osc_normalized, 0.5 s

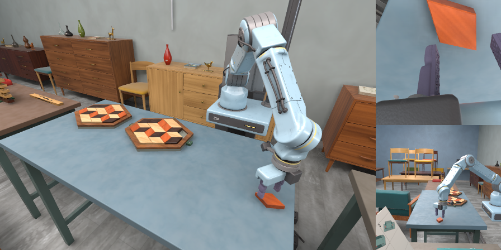R 579 282 46, 0 0 -100, 78 -63 0, 52. Base. Camera 1046 224 469, -78 -40 -49, -47 88 2

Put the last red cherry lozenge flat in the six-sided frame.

[0.014, 0.038, -0.023, -0.004, 0.006, 0.042, -0.43, 0.000, 0.000, 0.000]
